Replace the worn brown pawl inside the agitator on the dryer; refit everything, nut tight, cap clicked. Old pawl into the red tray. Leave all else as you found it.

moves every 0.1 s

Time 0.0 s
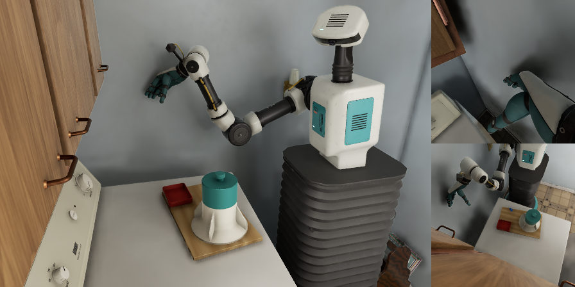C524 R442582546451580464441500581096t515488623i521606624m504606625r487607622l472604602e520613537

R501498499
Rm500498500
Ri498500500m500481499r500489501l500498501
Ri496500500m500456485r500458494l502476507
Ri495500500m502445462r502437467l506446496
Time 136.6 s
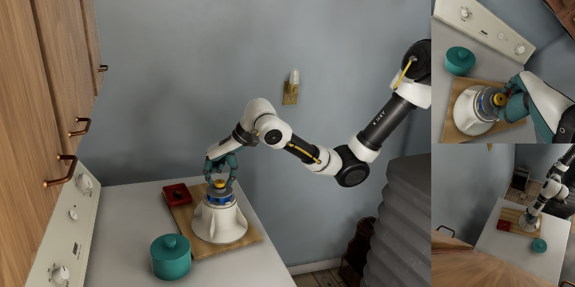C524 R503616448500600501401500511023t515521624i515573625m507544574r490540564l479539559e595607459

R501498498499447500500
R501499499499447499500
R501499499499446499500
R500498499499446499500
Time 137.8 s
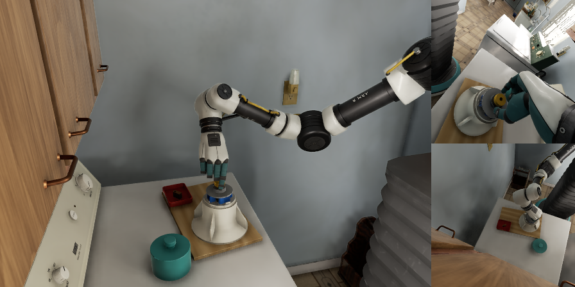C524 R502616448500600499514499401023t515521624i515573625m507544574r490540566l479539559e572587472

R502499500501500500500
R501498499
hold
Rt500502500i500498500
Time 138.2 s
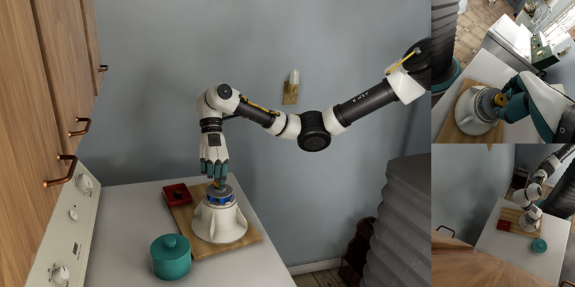C524 R503616448500600500514500401023t515521624i515573625m507544574r490540566l479539559e572587471

Rt500505500i500495500
hold
Rt500504500i500495500
Rt500504500i500495500
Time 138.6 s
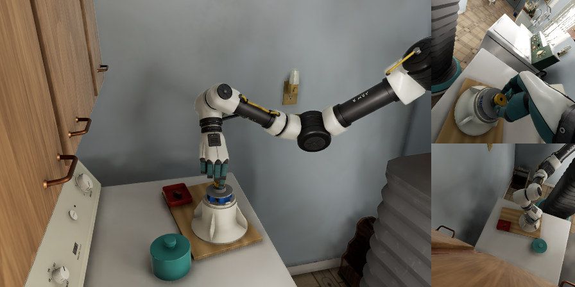C524 R503616448500600500514500401016t515525624i515569625m507544574r490540566l479539559e572587471

Ri500495500
Rt500502499i501497499
Rt500506498i501492498m500500499r500501499l500500499
Rt501511497i502488496m500500497r500500497l501500497
R501499499500509500500t501512497
R502498499500522500500i502487497m500500497r500500497
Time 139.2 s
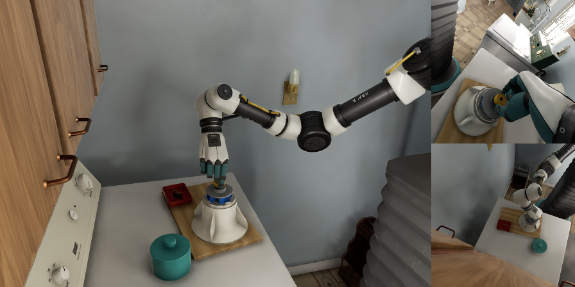C524 R502616447500600500510500401013t515527624i515566625m507544571r490540563l479539557e573588472

R502498500500537500500t501512497i501488497m500500497r500500497l500500498
R502498500500547501500m500500497l500500498
R502499499500554501500m500500497r500500497l500500498
R502499498500556501500i502488497m500500497l500501498
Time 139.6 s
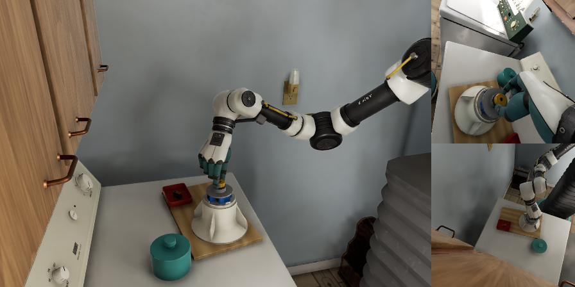C524 R503616448500600501453500412013t515527624i515566625m507544568r490540560l479539554e586592482

R501498498500556500500m500500497r500501497l500501498
R501498498500556500500
R501498498500555500500t502511498m500500497l500501498
R501498498500554501500m500501498r500501499
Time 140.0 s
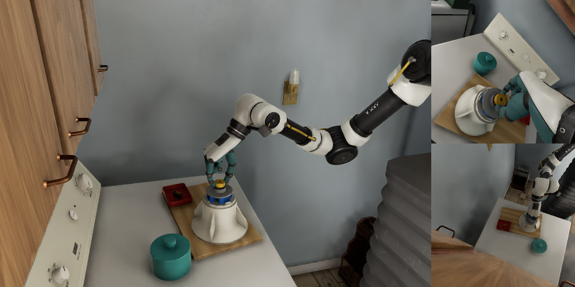C524 R503616448500600500405500467013t514527624i515566625m507544564r490541557l478540552e595602473

R501498498501555500500
R501499498501556500500
R501499498501557499500r499501499l500501499
R501499498501556499500
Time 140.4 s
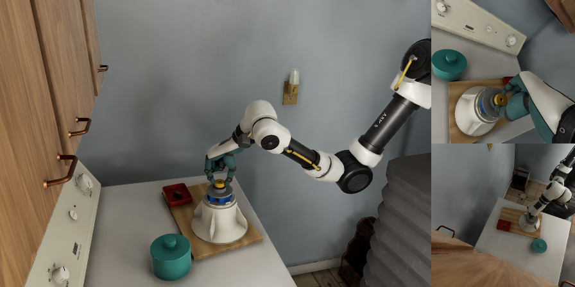C524 R503616448500600499409500541013t515527624i515566625m507545563r490542557l478541551e593609445

R500499497501556499500
R500499497501555499500
R500498498501548499500
R500498498501537500500
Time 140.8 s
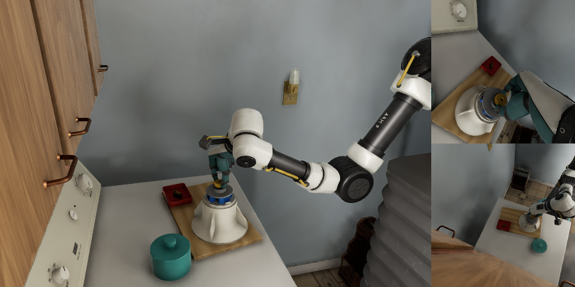C524 R502616447500600499452501588013t514527624i515567625m507545563r490542556l478542551e584604430

R501498498501523500500
R501498498500510499500t504511497r500501500
R501498498500503499500
hold
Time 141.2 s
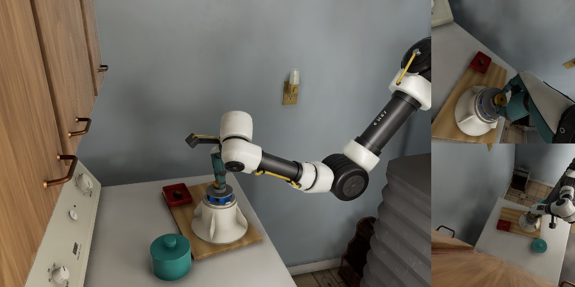C524 R502616447500600500478500597013t515527624i515567625m507545563r490543556l478542550e581601428

hold
R500498497500499500500t501508498i501491498
R500498497500498500500t500502500i500497500
R500498498500497499500t500498500i500501500
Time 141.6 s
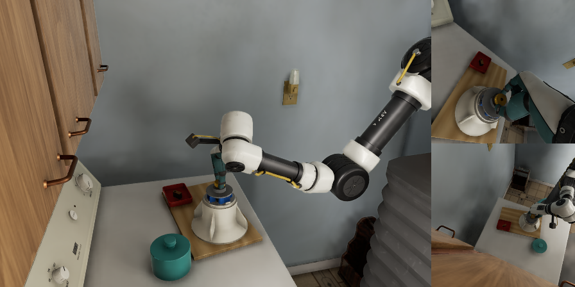C524 R502616447500600500478500597014t515527624i515567625m507545563r490543556l478542550e581601428

R501498498500495499500t500496500i500503500
R501499498500485500500t500494500i500505500m500500501
R501499499500473500500i500505499m500499505r500500503l500499501
R502499500500460500500m500500506r500499504l501498505
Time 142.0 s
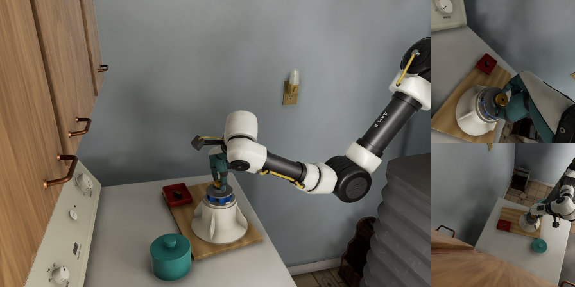C524 R502616447500600500459500591022t515522624i515572626m507544565r490543557l478542551e584604430

R502498500500451500500i500501500m499500506r500498507l501497505
R502498500500447500500m499500506l501498506
R501498500500445500500r500500503
R501498499500445500500m500499503r500500502l500501503
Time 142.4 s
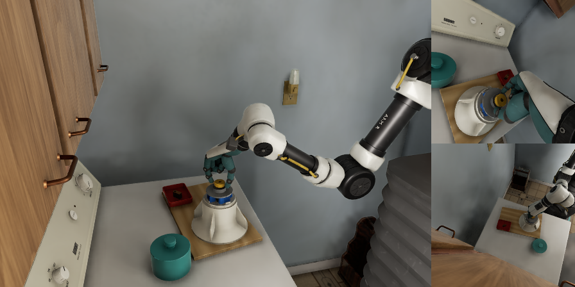C524 R502616447500600500414500552023t515521624i515574625m506544572r490541563l479539557e592609444

R501498499500445500500m500500502r500500502l500500502
R501498499500445500500
R501499499499445500500r500499501
R501499499499445500500r500499501
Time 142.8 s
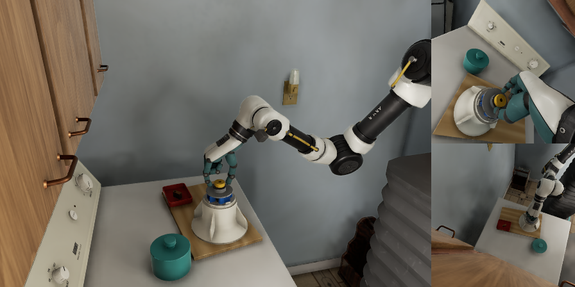C524 R502616447500600502405500470023t515521624i515574626m506544574r490541565l478539559e594603470

R501499499499446500500
R501498500499446499500
R500498500499446499500
R500498500499445499500
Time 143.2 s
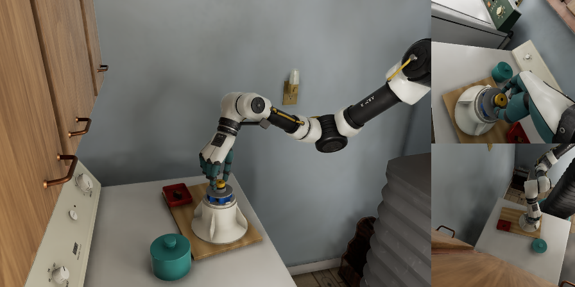C524 R503616447500600501442501418023t515521624i515574626m506544574r490540566l478539559e587593482

R500498499499446500500
R500497499499456500500
R501497499500469500500
R502498499500484500500
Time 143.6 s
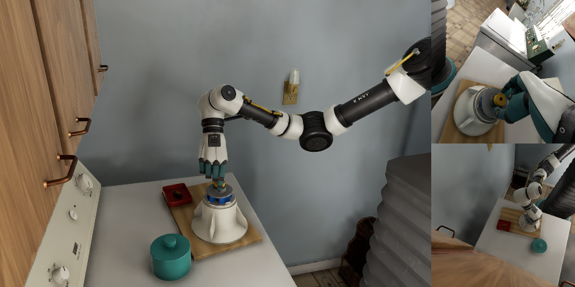C524 R502616447500600500504500400023t515521624i515574626m506544574r490540566l478539559e573588473

R502498500
R502498500500499500500
hold
hold
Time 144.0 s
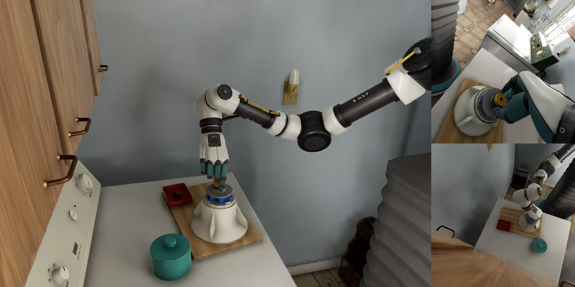C524 R502616447500600500514500401023t515521624i515574626m506544574r490540566l478539559e572587471

Rt500504500i500494500
hold
Rt500504500i500494500
Rt500504500i500494500
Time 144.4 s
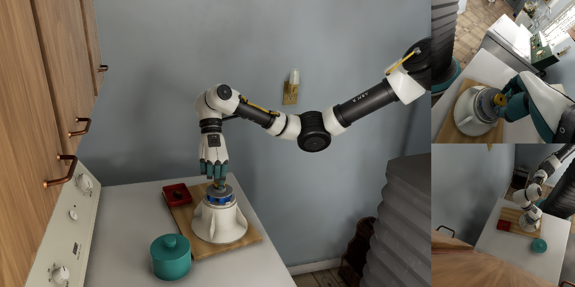C524 R502616447500600500514500401016t515524624i515568626m506544574r490540566l478539559e572587471

Ri500494500
Rt500499500i500498499
Rt501504499i501494498m500500499r500500499
Rt501510498i502489497m500500497r500500497l501501498
Rt501513497i502487497
Rm500500497r500500497l501501497
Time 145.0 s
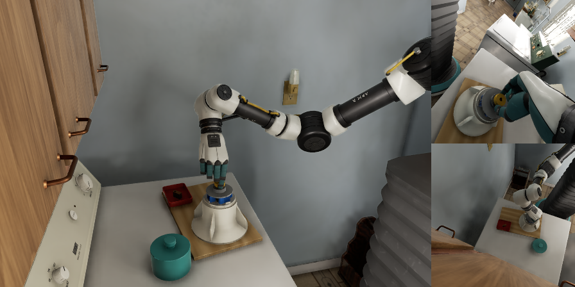C524 R502616447500600500514500401014t515526624i515565625m506544572r490540564l479539558e572588471

R502498500500507500500t501513497i502487496m500500497r500500497
R501498500500519500500m500500497l501500498
R502498500501534500500m500500497r500500497l500500498
R502498500501546501500m500500497l500500498
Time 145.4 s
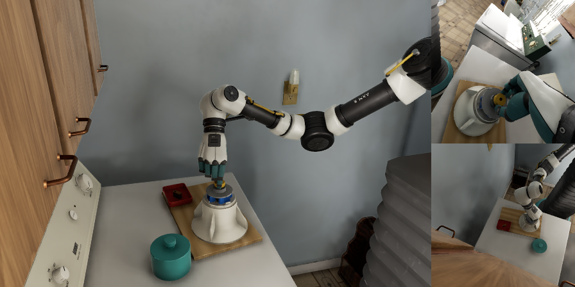C524 R502616447500600500490500400013t514526624i515565625m506544568r490540561l479540555e577589476

R502498500500553501500
R501498500500556501500t503512497m500500497r500501497l500501498
R501498499500556501500
R501498499500556501500m500500497l500501498
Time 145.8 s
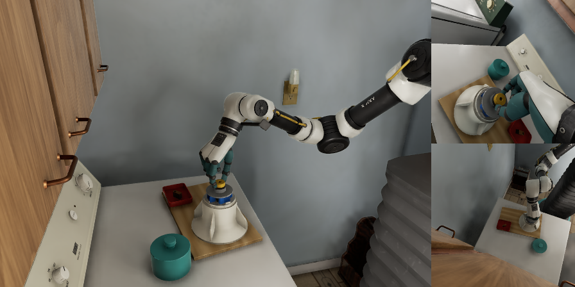C524 R502616448500600501427501432013t515527624i515566625m506544565r490541558l478541553e591596481

R501498499500556501500
R501498499500555501500m500501498r500501499l500501499
R501498498500555501500
R501498498501555500500
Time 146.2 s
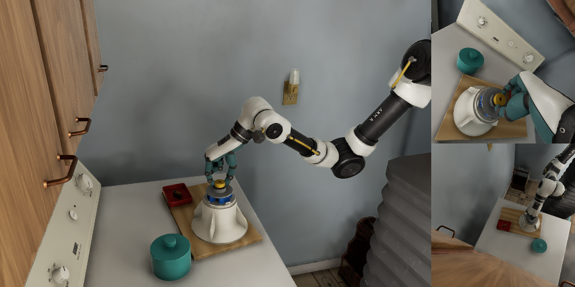C524 R502616448500600500400500491013t515527624i515565625m506545563r490542556l478542551e595607461

R501498499501555500500r499502499
R501498498501557500500
R501498498501556500500
R501498498501556500500
